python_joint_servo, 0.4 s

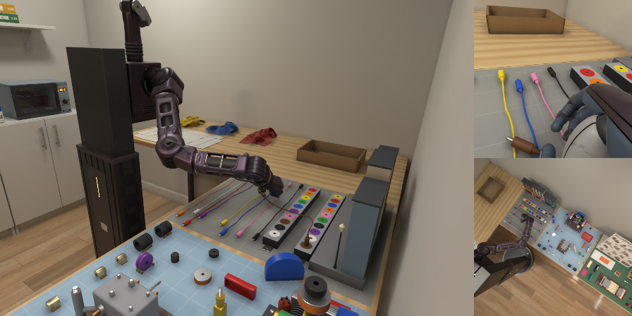R joints -45 35 69 75 99 -70 -26, 146 -573 31, 31 45 -84, 82 -57 0, 7, tips 14 25 90, 15 54 92, 5 36 62, -8 33 55, -18 33 50. Torso joints 662. Base. Camera -648 -1025 490, 75 56 -35, 60 -80 3
arm.servo_j([-0.788, 0.609, 1.212, 1.312, 1.724, -1.219, -0.448])
arm.gripper.move(0.007)
arm.move_thumb(0.014, 0.025, 0.090)
arm.move_index(0.015, 0.054, 0.092)
arm.move_middle(0.005, 0.036, 0.062)
arm.move_ring(-0.008, 0.033, 0.055)
arm.move_little(-0.018, 0.033, 0.050)
torso.move(0.662)
base.move(0.000, 0.000, 0.000)

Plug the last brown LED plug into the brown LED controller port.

arm.servo_j([-0.758, 0.554, 1.155, 1.377, 1.683, -1.168, -0.429])
arm.move_thumb(0.015, 0.025, 0.090)
arm.move_index(0.015, 0.054, 0.091)
arm.move_ring(-0.008, 0.033, 0.056)
